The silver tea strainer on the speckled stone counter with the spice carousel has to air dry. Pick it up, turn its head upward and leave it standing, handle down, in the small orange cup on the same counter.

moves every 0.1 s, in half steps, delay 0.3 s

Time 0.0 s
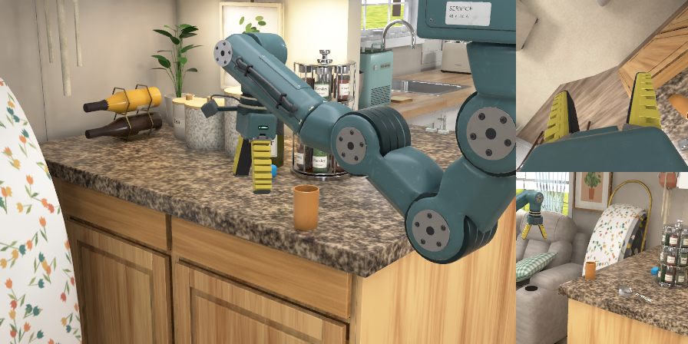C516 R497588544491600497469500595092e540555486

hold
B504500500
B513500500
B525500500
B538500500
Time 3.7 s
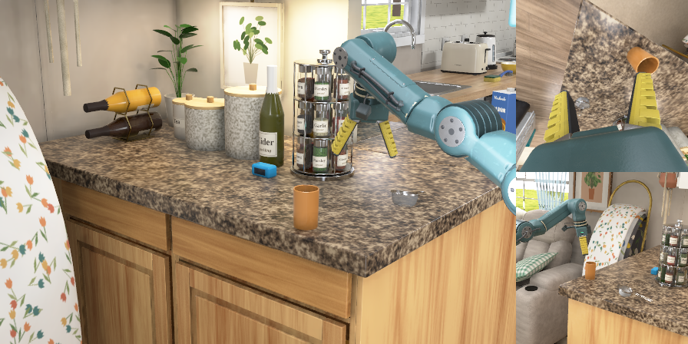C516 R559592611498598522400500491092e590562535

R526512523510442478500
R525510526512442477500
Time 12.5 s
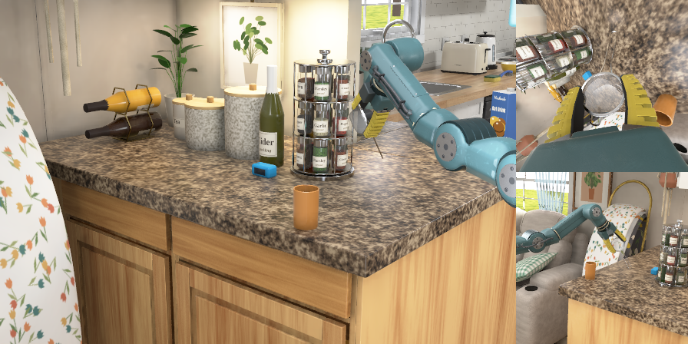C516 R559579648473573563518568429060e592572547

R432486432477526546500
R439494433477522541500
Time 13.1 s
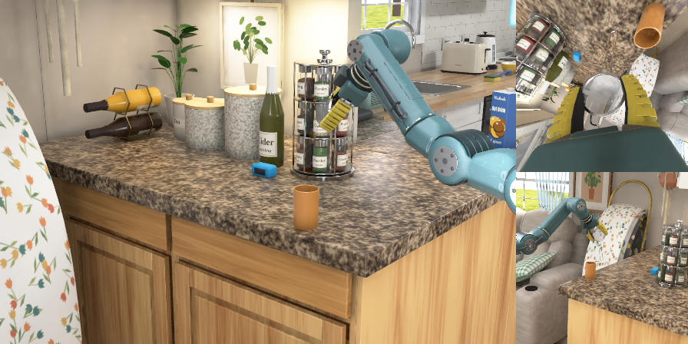C516 R538574627454569556466545417060e589577537

hold
R501500502498500501500
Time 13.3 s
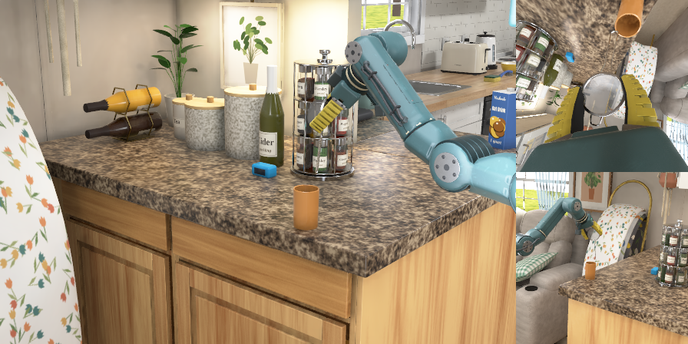C516 R534574622451568555458537417060e589578534

hold
R500502500
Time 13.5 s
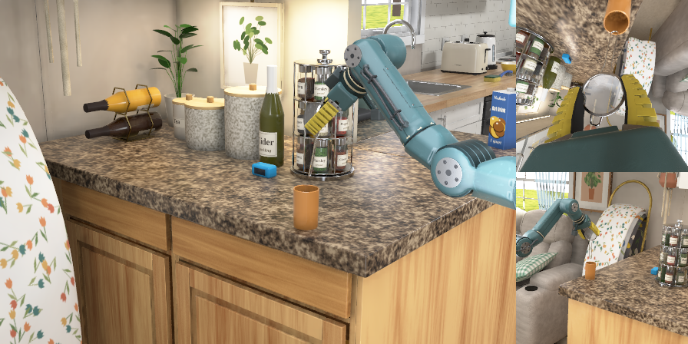C516 R533574620449567554456534417060e589579534

R500514500
R499528503499500498500
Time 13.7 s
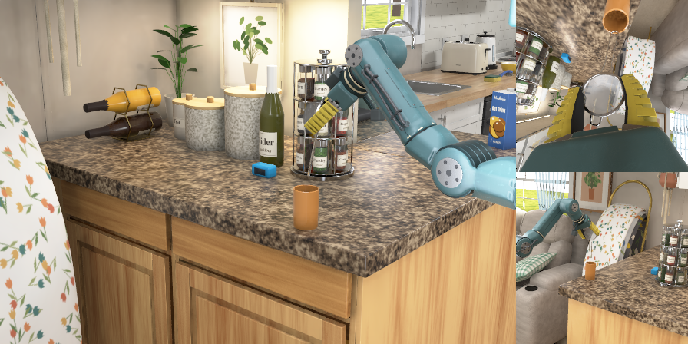C516 R533574620449567554456533417060e589579534

R499546503498500496500
R499556503498500496500
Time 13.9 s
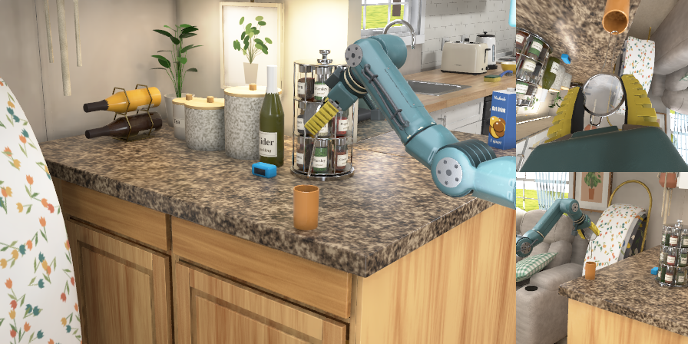C516 R533575620449567554456533417060e589579534

R500564500
R501564502501500497500
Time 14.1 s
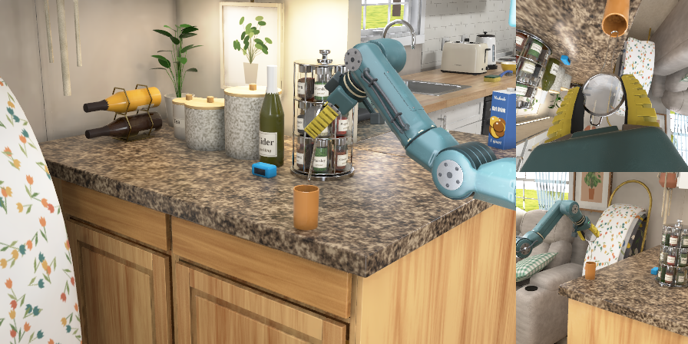C516 R533578621450568553456533416060e590581533

R502562499
R502554499500500500500
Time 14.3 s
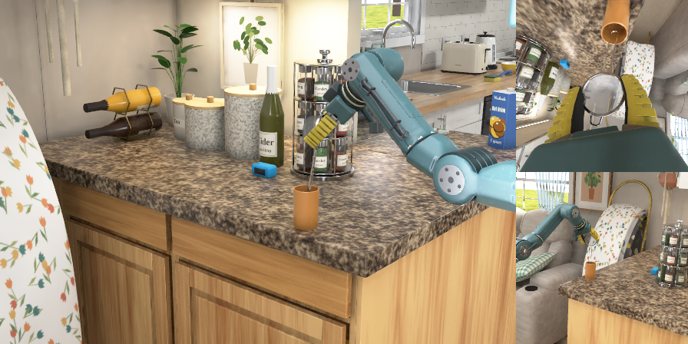C516 R533587621451569553457533416060e591584532

R502546499
R500534500
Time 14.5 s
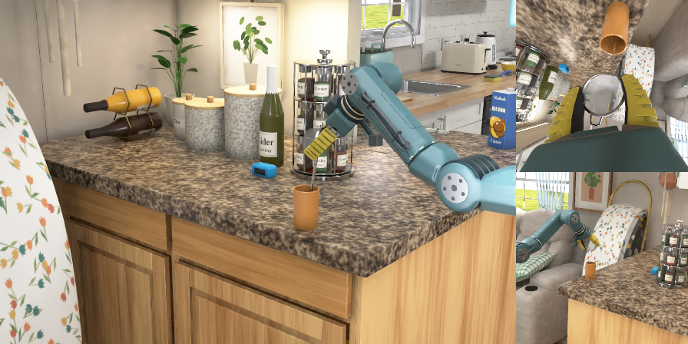C516 R533592621452570553457534416060e592587530

R500524500
R500514500
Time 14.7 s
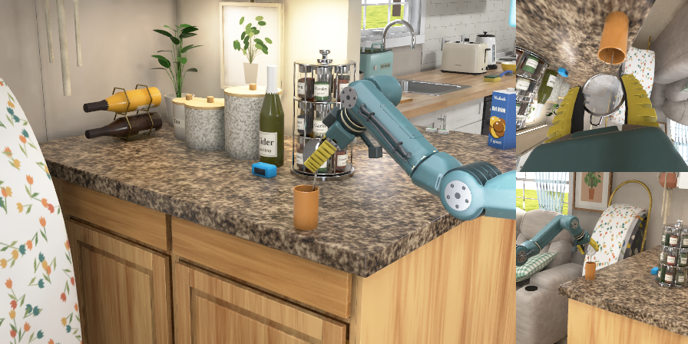C516 R533598621451570553457534416060e593589529

R500506500
hold
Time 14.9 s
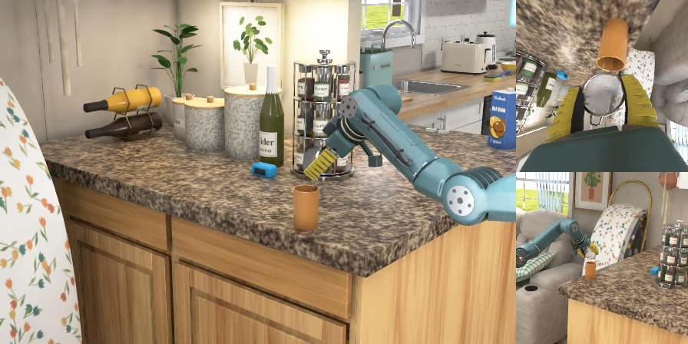C516 R533602621451570553457534416060e593590529

hold
R500502500500500500532
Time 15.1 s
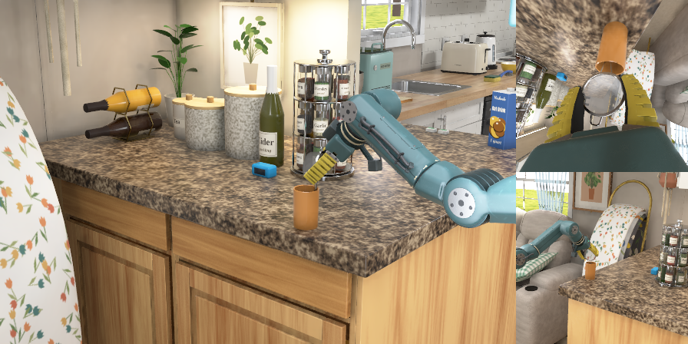C516 R533603621451570553457534416060e593590529

hold
R500500500
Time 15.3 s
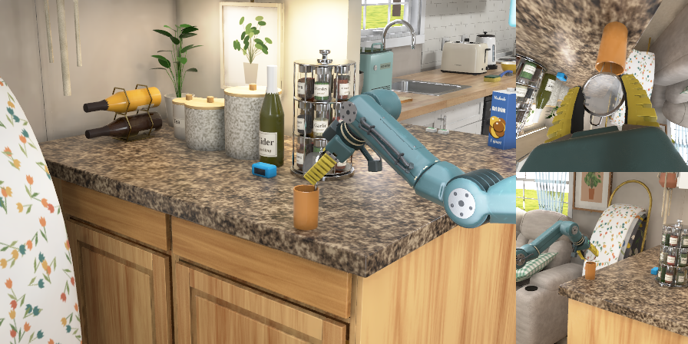C516 R533603621451570553457534416061e593590529

hold
hold
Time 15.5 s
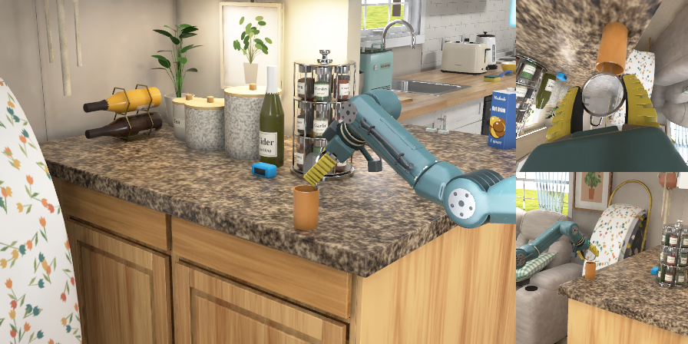C516 R533603621451570553457534416076e594590528

hold
R503496497
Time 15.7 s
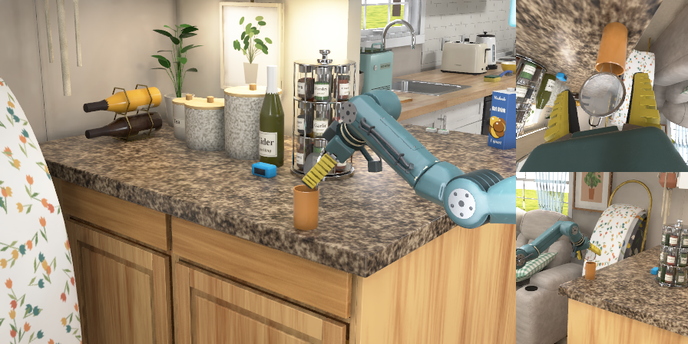C516 R533603621451570553457534416092e594590529

R507488492
R515478484
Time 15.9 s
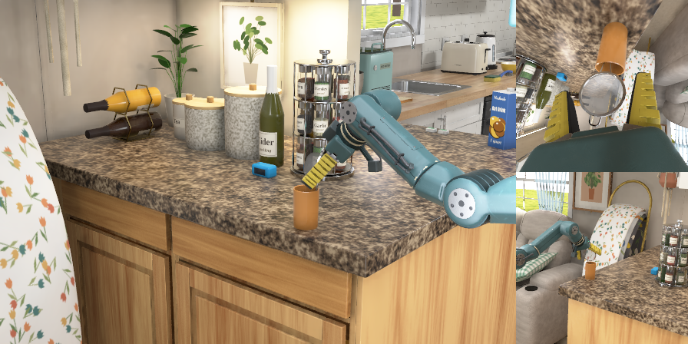C516 R533603621451570553457534416092e594590529

R522466477
R528454470
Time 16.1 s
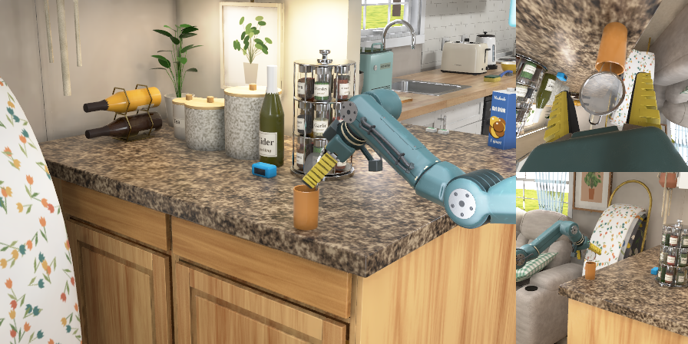C516 R534602620451569553457534416092e594590528

R532442464
R534438463
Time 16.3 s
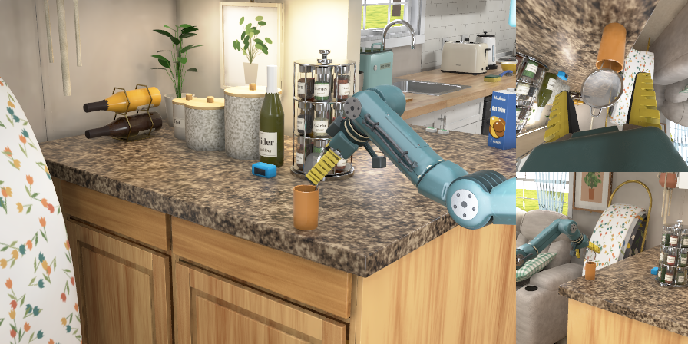C516 R536598617451569553457534416092e595590527

R533440465
R527446472
